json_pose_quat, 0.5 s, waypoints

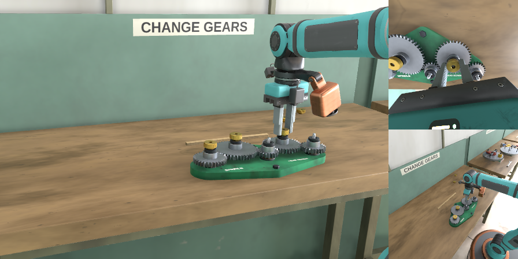R 453 -80 77, 0 0 -100, 8 -100 0, 29. Base. Camera -344 660 408, 82 -49 -30, -51 -86 2
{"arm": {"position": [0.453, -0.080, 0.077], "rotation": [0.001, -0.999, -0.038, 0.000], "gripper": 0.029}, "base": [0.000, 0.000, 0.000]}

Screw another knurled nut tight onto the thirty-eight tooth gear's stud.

{"arm": {"position": [0.453, -0.081, 0.077], "rotation": [0.001, -0.957, -0.289, 0.001], "gripper": 0.040}}
